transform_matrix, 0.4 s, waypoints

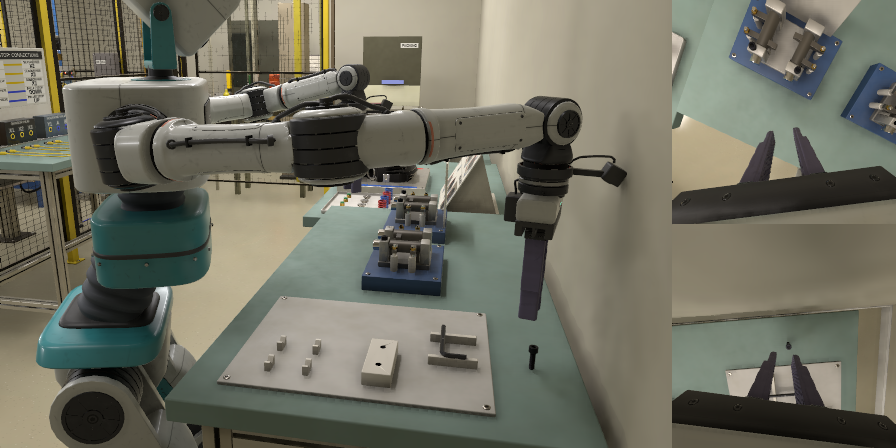R 593 -377 944, -1 0 -100, -57 -82 0, 28. L 471 294 975, 0 0 -100, 24 -97 0, 34. Base. Camera 194 -1075 1282, 16 95 -28, 99 -17 0
right matrix: 0.823 -0.569 -0.005 0.593 -0.569 -0.823 -0.001 -0.377 -0.003 0.004 -1.000 0.944; gripper: 0.028
left matrix: 0.971 0.238 0.000 0.471 0.238 -0.971 0.001 0.294 0.000 -0.001 -1.000 0.975; gripper: 0.034
base: 0.000 0.000 0.000

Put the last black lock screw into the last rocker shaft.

right matrix: 0.905 -0.425 -0.002 0.598 -0.425 -0.905 -0.005 -0.390 0.000 0.005 -1.000 0.921
left matrix: 0.971 0.238 -0.001 0.471 0.238 -0.971 0.001 0.294 -0.001 -0.001 -1.000 0.975
